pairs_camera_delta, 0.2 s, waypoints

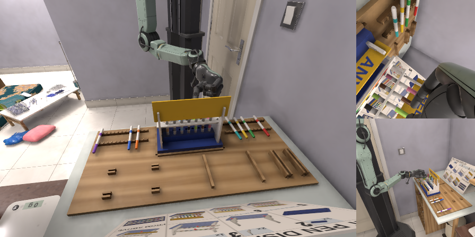R 81 -63 594, -48 66 -57, 87 31 -37, 3, tips 19 40 148, 21 73 151, 8 52 87, -13 48 80. Base. Camera 489, -1 -79 -62

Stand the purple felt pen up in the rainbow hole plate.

position x=-24 y=+2 z=-3 rotation rx=+6.6 ry=+1.6 rz=+0.3 thumb thumb_x=+0 thumb_y=+0 thumb_z=+0 index index_x=-1 index_y=+0 index_z=+0 middle middle_x=-1 middle_y=+0 middle_z=+2 ring ring_x=+0 ring_y=+0 ring_z=+0 | base forward=+0 left=+0 turn_left=+0.0
